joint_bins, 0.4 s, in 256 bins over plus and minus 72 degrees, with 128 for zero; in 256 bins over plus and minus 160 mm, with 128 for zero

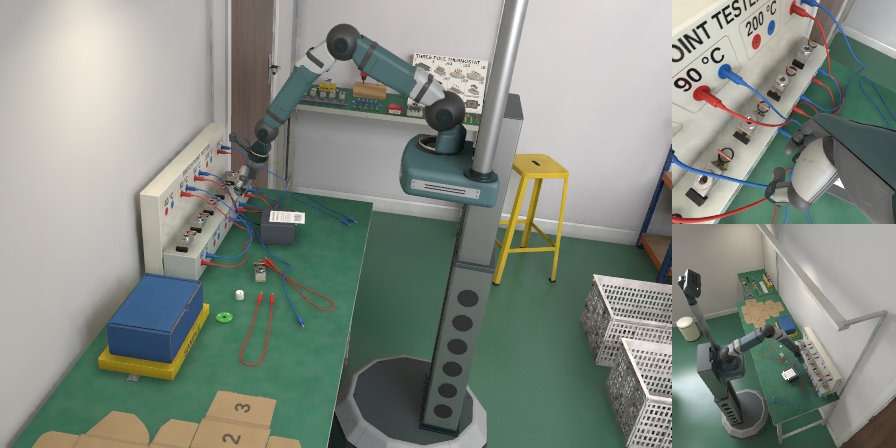R joints -1 57 93 14 94, 658 45 963, 25 61 -76, 14 -79 -59, 13, tips 17 27 106, 17 67 108, 6 44 74. Torso joints 830. Base. Camera 48 1718 1824, 15 -87 -47, -97 -21 8

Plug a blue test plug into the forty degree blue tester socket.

128 113 140 131 128 35 128 128 128 128 128 128 128 128 128 128 128 128 128
